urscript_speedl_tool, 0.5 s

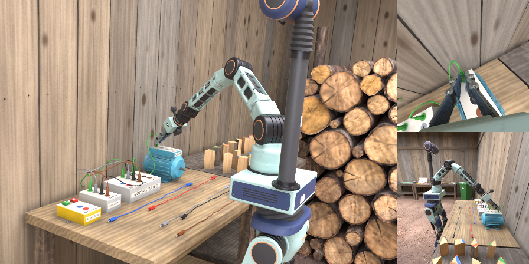R -173 448 2036, -53 67 52, 71 0 71, 13. Base. Camera 646, 1 19 98, 100 -6 0

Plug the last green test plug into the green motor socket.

speedl(in_tool([-0.025, 0.001, 0.023, 0.00, 0.01, 0.01]), a=5)
rq_move(243)
set_base([0.000, 0.000, 0.000])
